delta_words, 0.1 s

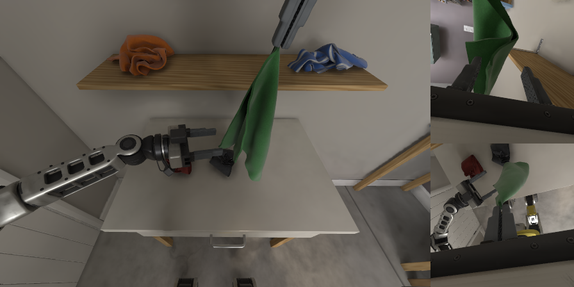R 98 64 261, -18 98 7, 98 18 -9, 2. L -2 313 283, 97 8 22, -22 0 98, 66. Base. Head 0 49. Camera 1345, 0 75 66, 100 0 0

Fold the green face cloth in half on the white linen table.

R right 0 tipaway 0 open 1
